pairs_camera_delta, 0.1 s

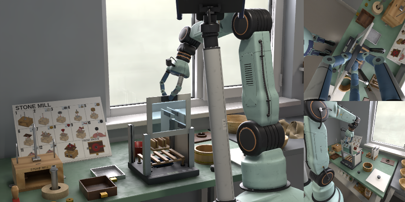R 69 -20 1690, -34 94 -5, -44 -11 89, 12, tips 0 -15 147, 11 8 146, -11 8 145. Base. Camera 665, -2 -98 -20

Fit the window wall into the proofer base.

position x=+1 y=+26 z=+6 rotation rx=-0.4 ry=-0.5 rz=+0.1 grip=-12 thumb thumb_x=+0 thumb_y=+11 thumb_z=-5 index index_x=-4 index_y=-8 index_z=-3 middle middle_x=+4 middle_y=-7 middle_z=-3 | base forward=+0 left=+0 turn_left=+0.0
